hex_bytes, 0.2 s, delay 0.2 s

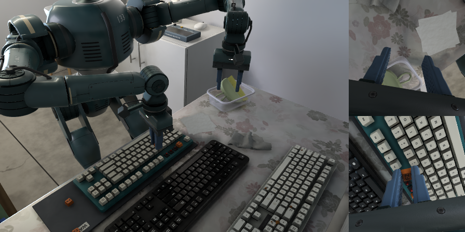R -53 524 578, 0 100 0, -53 0 84, 15. L 178 437 759, 1 100 -1, -97 1 23, 50. Base. Camera 599, 0 59 81, 100 0 0

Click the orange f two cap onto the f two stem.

7657D88977EF80E752FFF8008008008008008008BE800800800
